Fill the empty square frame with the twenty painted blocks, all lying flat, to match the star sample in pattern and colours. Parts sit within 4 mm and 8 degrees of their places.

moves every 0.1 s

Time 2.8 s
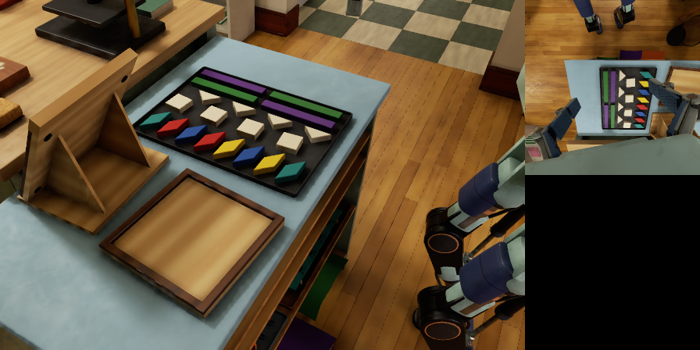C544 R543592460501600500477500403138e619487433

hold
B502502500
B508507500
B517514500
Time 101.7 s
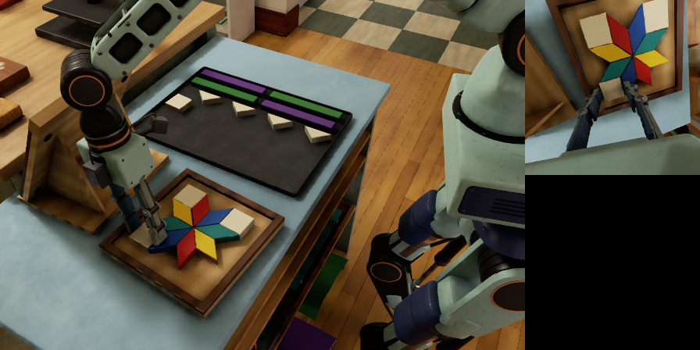C544 R451659381513599491582484445050e511542413

R503500498
R502500498
R501500499
hold
hold
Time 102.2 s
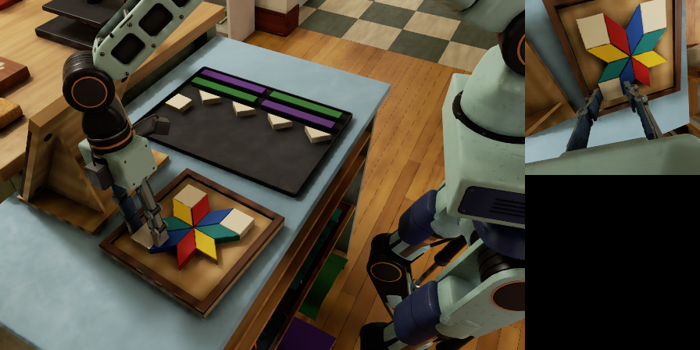C544 R451659380513599491582484445050e511542413

R501493501
R502486503501502500500
R508482512502508500500
R517482524502514500492
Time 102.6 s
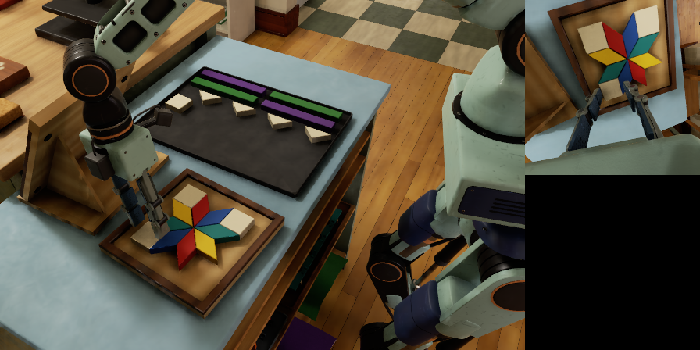C544 R453654382513599492579485441050e514536414

R525486538503519500500e521469521
R531490547504523500500
R534495551504525500500
R536497552504526500500
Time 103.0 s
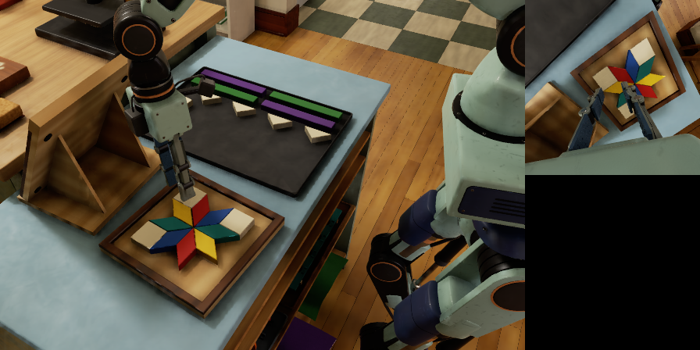C544 R466650402509599494555490417042e525522422

R536499552504526500500
R535500552503525500500
R534500552503525501500
R535500553503526501500
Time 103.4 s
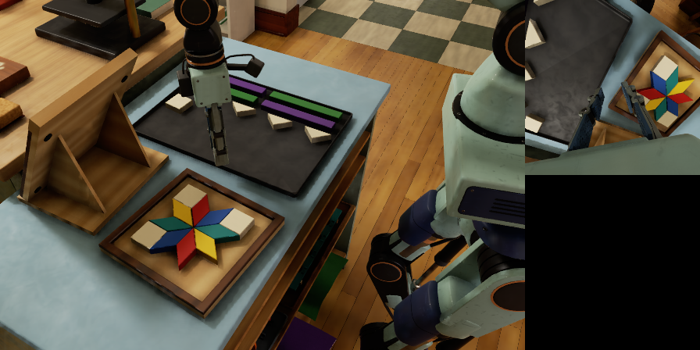C544 R482649425505600496519495402042e536512428

R535500552503526501500
R535501553503526501500
R535503552503525501500
R534505550502524501500
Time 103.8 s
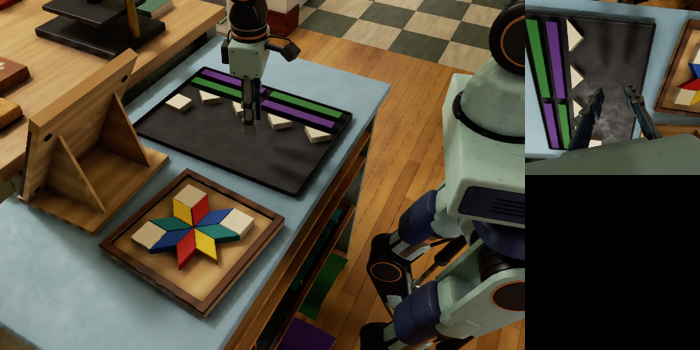C544 R497650448502600498479499402042e545507434

R529508543502521501500
R523511534502518501500
R514513520501512500500
R506511509501506500500
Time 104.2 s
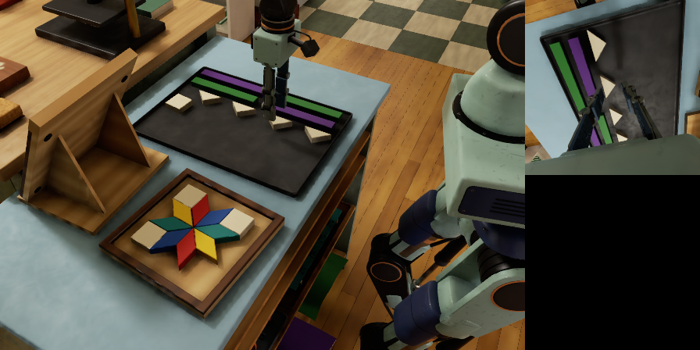C544 R508654462500600499454499411042e548509440

R501507504501503500500
R500503501
R500501500
hold
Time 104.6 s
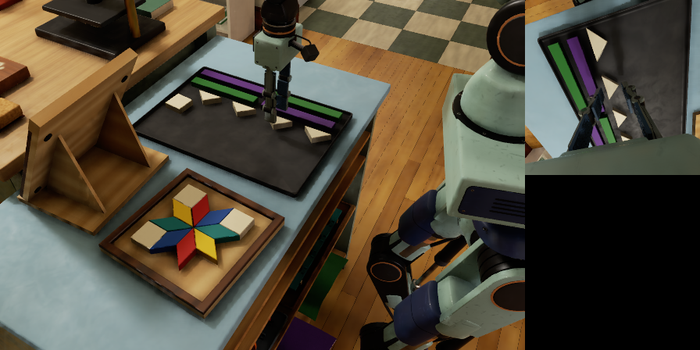C544 R508656463500600500452500413042e547510441

hold
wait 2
R500503500
R500506500
R500509500
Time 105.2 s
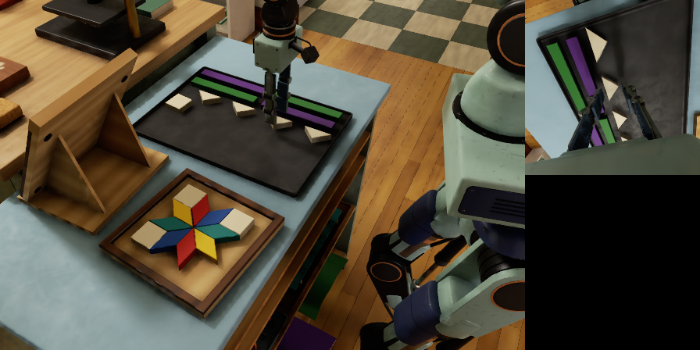C544 R508658463500600500452500412042e546511441

R500511500
R500510500
R500507500
hold
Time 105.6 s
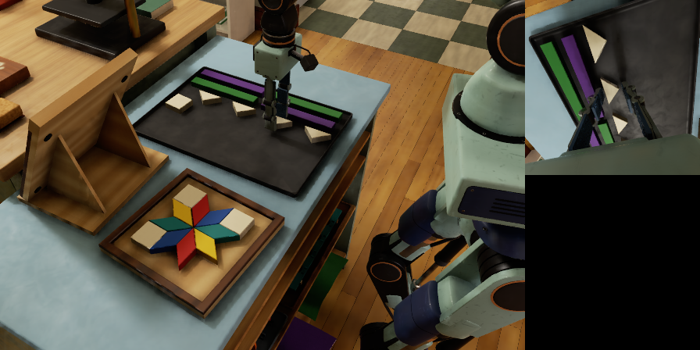C544 R508662463500600500452500412042e544513443

R500501501
R500500501500500500485
hold
hold
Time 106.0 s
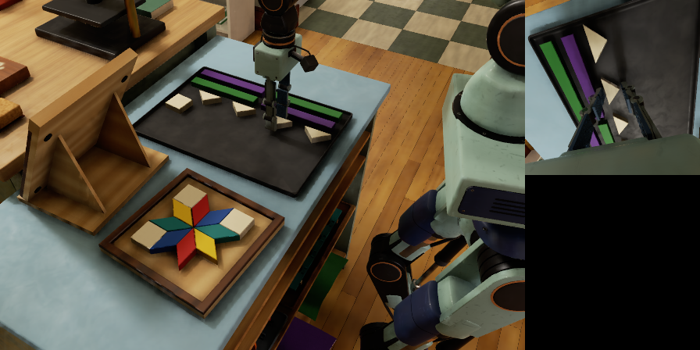C544 R508662463500600500452500412035e544513443

hold
hold
hold
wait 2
R500493500
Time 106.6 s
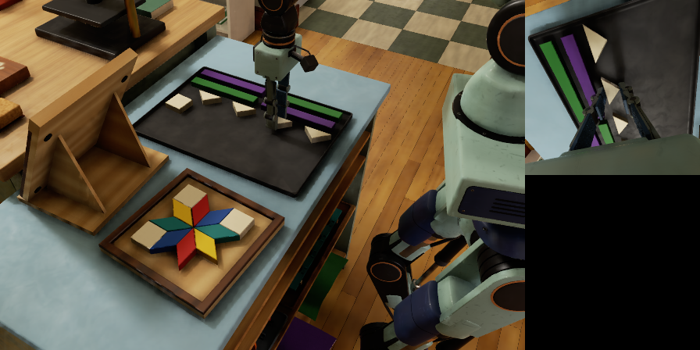C544 R508662463500600500452500412031e544513443

R500485499
R497477491499500501500
R493472481498501501500
R486475465497501501500
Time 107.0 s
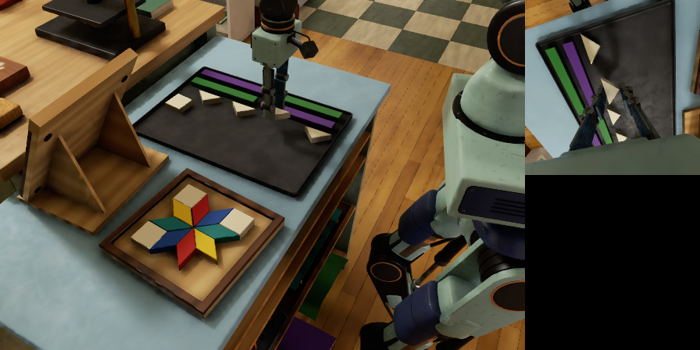C544 R506651458499600499451498413031e549507438

R479482451495502502500
R477490444495502502500
R476495443495502502500
R475498443495502503500
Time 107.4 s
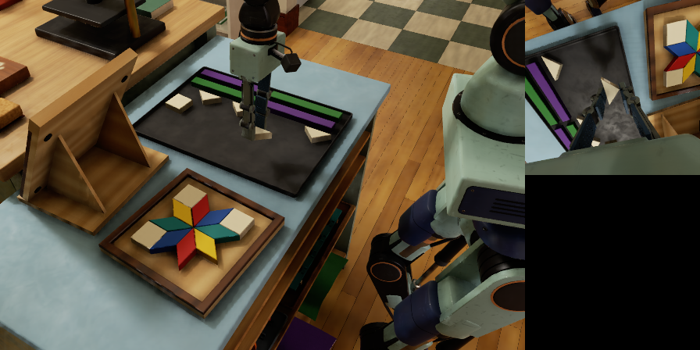C544 R495647433495600492448491415031e547503429

R475500442495502503500
R477502443495502503500
R476504444495502503500
R480507453496502502500e485509491
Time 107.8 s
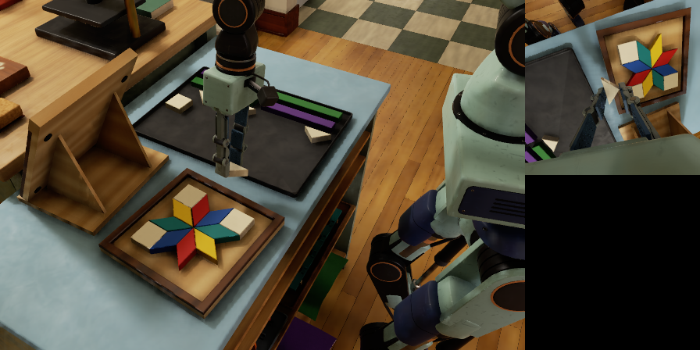C544 R485648408491599486446484417031e541505420

R484509463496501502500e486510495
R490510477497501502500e488509498
R496511490e491507501
R498507497499500501500e495505502
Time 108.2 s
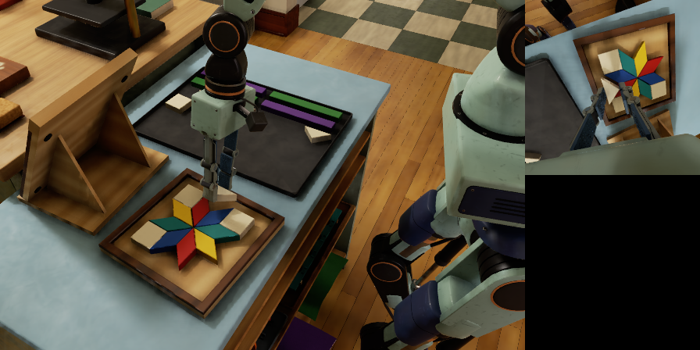C544 R481653400490598483446480419031e535509419

R499503499
hold
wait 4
R500501500
R500503499
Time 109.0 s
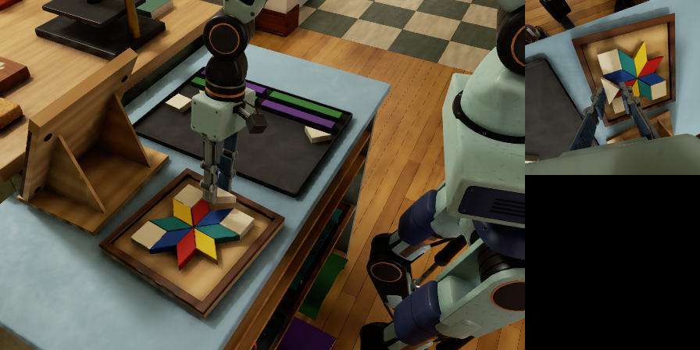C544 R481653399489598483446480419031e535510419

R499505499
R499506500
R500506500
R500505500
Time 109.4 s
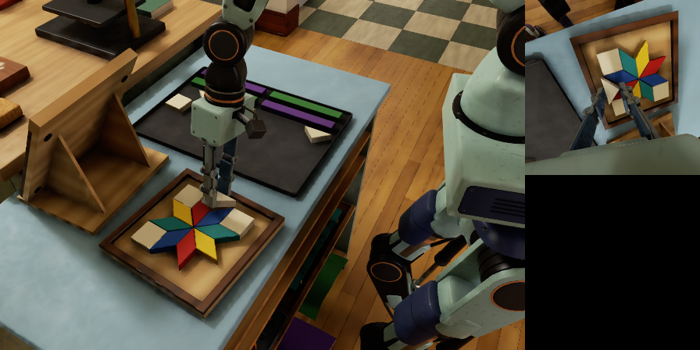C544 R481656399489598483446480419031e533511419

R500505499
R500505499
R500505499
R499505499
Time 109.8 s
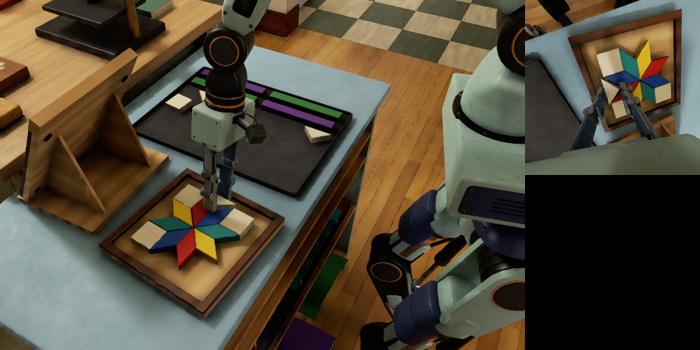C544 R481658399489598483446480419031e532513419

R499504499
R500502499
R500501499
hold
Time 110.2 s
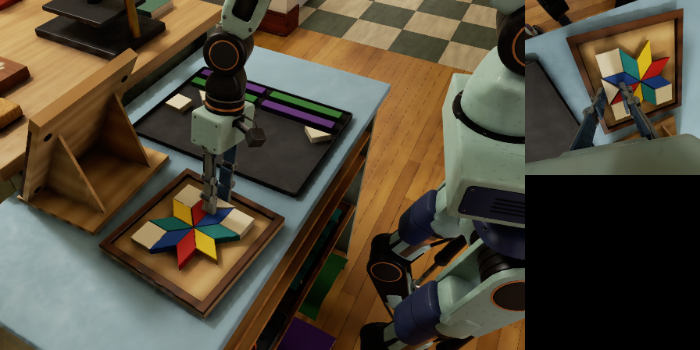C544 R480659398489598483446480419031e531513419

hold
R500500501500500500515
R500500501500500500506
R500500500
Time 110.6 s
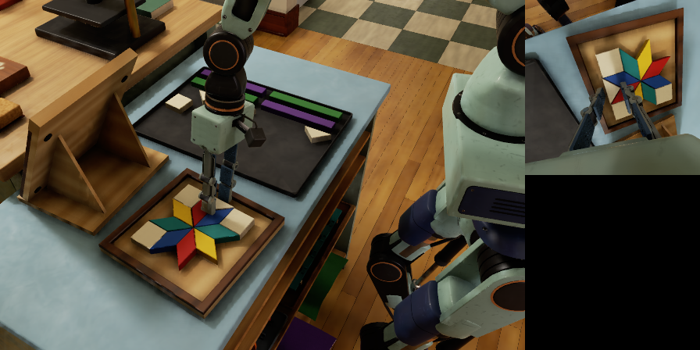C544 R480659399489598483446480419037e531513419

hold
hold
R499500498
R498500497
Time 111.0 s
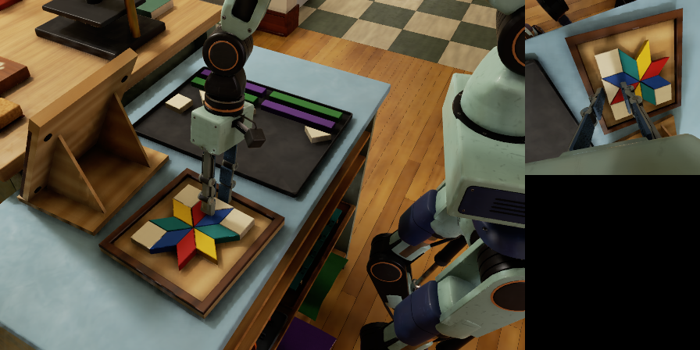C544 R480659398489598483446480419037e531513419

R498500497
R499500499
hold
hold
R500493500
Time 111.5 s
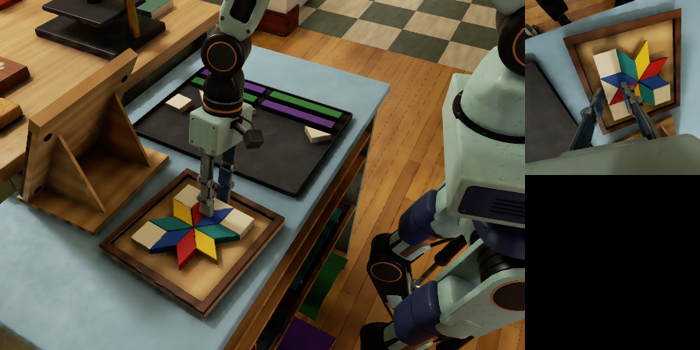C544 R480659397489598483446480419037e531514418

R502486502
R511482511501499500500
R520482522502499499505
R530486534503499498500
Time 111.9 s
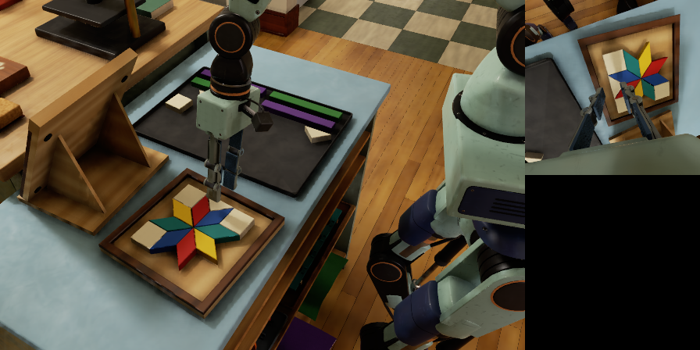C544 R484652402490598484446481418038e537508419

R538491543504498497500
R541495546505498497500
R543498548505498497500
R543500548505498497500
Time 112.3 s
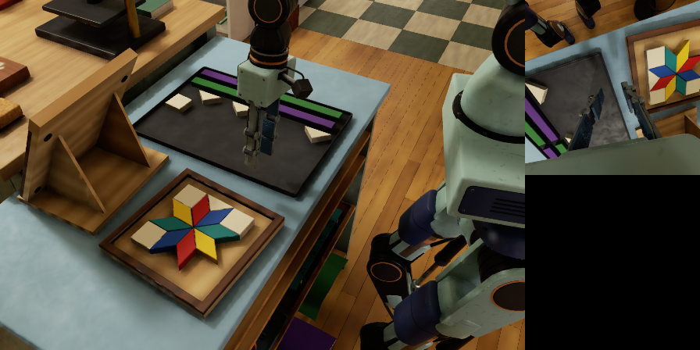C544 R502649422493599490448488415042e548501425

R542501547504498497500
R542503547504498497500
R540506545505498497500
R534509538505498497500
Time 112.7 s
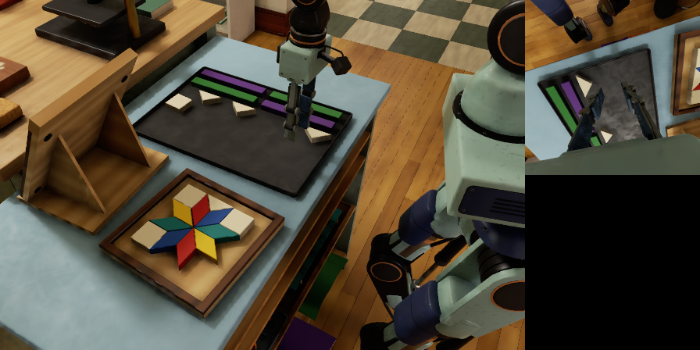C544 R520650442497600496451495413042e556499432

R528511531504499497500
R517512519
R508512509502500498500
R502508503
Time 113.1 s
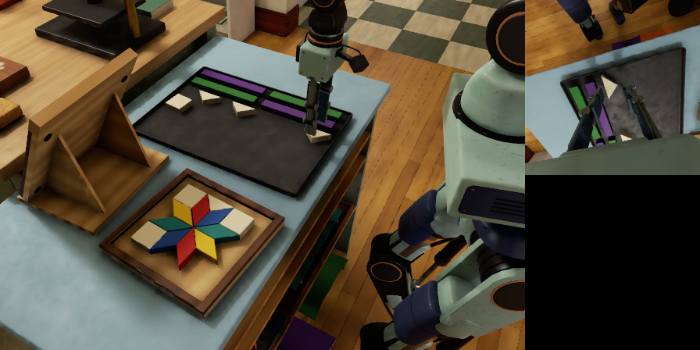C544 R529656452500600499452499413042e555502436

R500503500
R500501500
hold
hold
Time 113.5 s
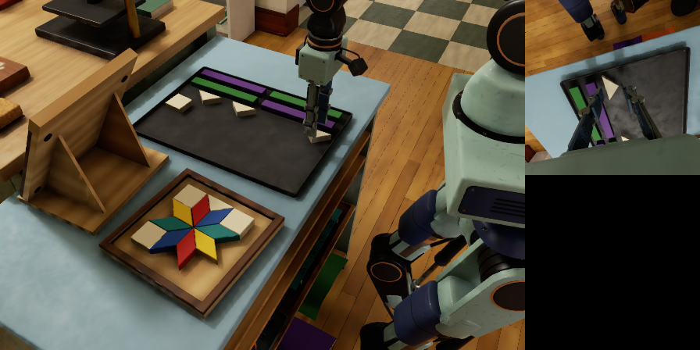C544 R529656452500600500452500413042e554503436

hold
hold
R500503500
R499506500
R499509500
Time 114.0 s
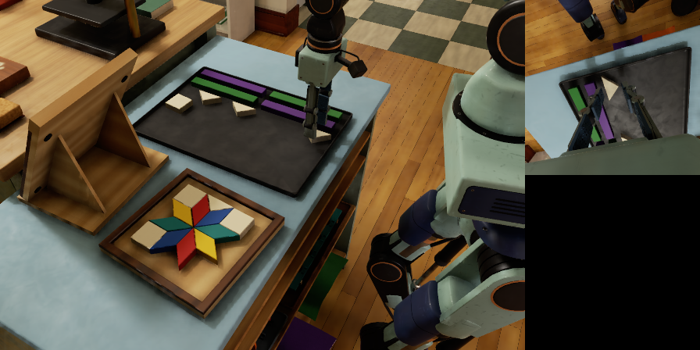C544 R529657452500600500452500413042e552504437

R500510501
R500509501
R500507500
R500504500
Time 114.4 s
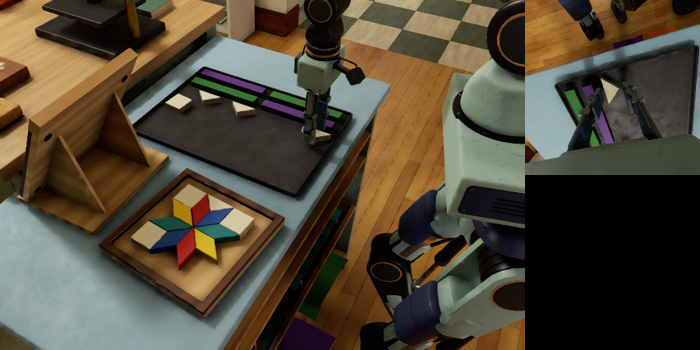C544 R529662452500600500452500413042e550507439

hold
R500500501
R500499501499499500485
hold
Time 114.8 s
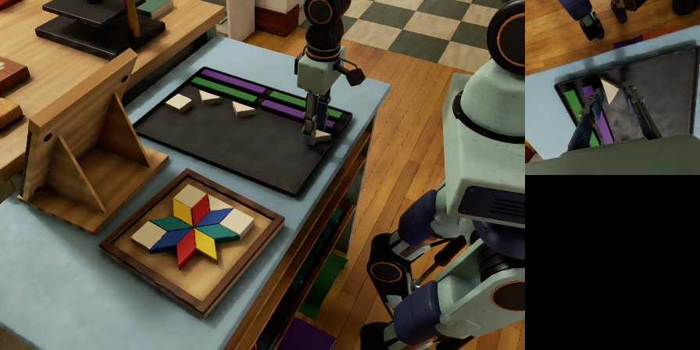C544 R529662452500600500452500412040e550507439

R500500500500500500500
hold
hold
hold
